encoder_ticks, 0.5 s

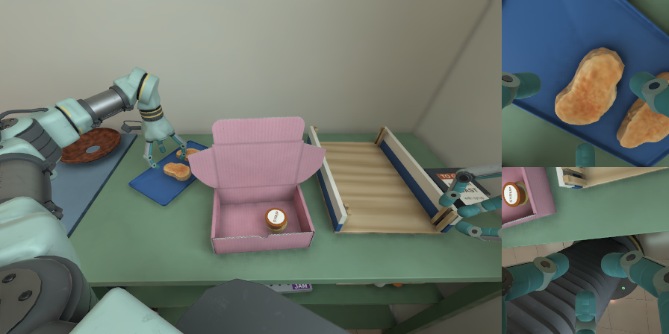R joints 103 52 -81 111 -94 97 -44, 444 -166 252, 3 45 -89, -24 -86 -44, 31, tips 0 -24 147, 20 12 147, -20 12 147. L joints 80 73 -76 81 -131 114 31, 459 547 85, 0 0 -100, 48 88 0, 79, tips 0 48 146, 41 -24 146, -41 -24 146. Torso joints 399. Base. Head 28 42. Camera 97 38 541, 66 35 -67, 47 -88 0
3225,2645,1123,3306,984,3153,1551,31,0,-24,147,20,12,147,-20,12,147,2954,2873,1186,2966,552,3350,2403,79,0,48,146,41,-24,146,-41,-24,146,399,0,0,2048,2365,2525

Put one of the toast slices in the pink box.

3224,2644,1123,3306,984,3153,1551,32,0,-24,147,21,12,146,-21,12,146,2953,2873,1186,2965,552,3350,2403,80,0,48,146,41,-24,146,-41,-24,146,398,0,0,2048,2365,2525
